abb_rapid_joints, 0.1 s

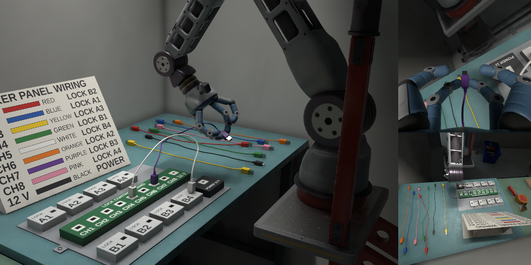R joints 7 31 113 -9 79 -61, 621 -82 141, -68 -8 -73, 35 84 -41, 47, tips 18 -31 131, 18 32 130, -18 14 145, -18 -13 144. Torso joints 391. Base. Camera 50 986 533, 50 -81 -31, -85 -53 1
MoveAbsJ [7.0,30.8,113.0,-9.4,78.6,-60.9], vmax, fine, tool0;
g_MoveTo 47.3;
Set_thumb [18.4,-31.3,130.9];
Set_index [18.4,32.1,130.3];
Set_middle [-18.4,13.9,144.6];
Set_ring [-18.4,-13.1,144.1];
Set_torso [391.4];
Set_base [0.0,0.0,0.0];

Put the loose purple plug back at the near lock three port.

MoveAbsJ [5.2,24.6,115.3,-7.4,76.8,-44.8], vmax, fine, tool0;
g_MoveTo 47.0;
Set_thumb [18.4,-31.2,130.9];
Set_index [18.4,31.7,129.9];
Set_middle [-18.4,1.5,139.2];
Set_ring [-18.4,-0.6,138.6];
